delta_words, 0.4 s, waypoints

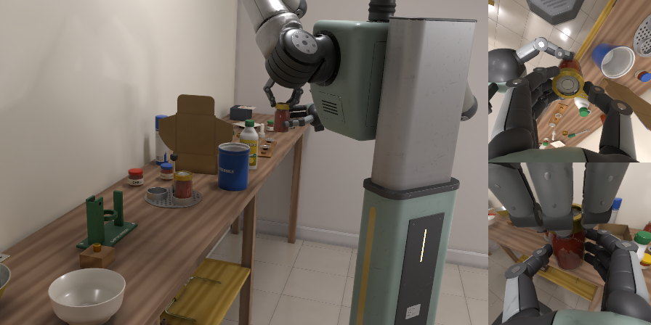R 147 367 1676, -96 20 -18, -19 0 98, 47, tips 0 -35 145, 23 31 146, 0 30 146, -23 30 146. L 138 305 1673, 0 100 -2, -99 0 -17, 46, tips 0 30 144, 23 -24 146, 0 -34 147, -23 -24 145. Base. Camera 590, 1 29 96, 100 -4 0

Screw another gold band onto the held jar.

R right 1 up 1 near 1 tipaway 0 close 15t500532490i500481495m500482495r500483496 L right 1 down 1 away 2 tipnear 1 cw 47 tipright 1 close 15t500471489i500512497m500526492r500514496 B500500500
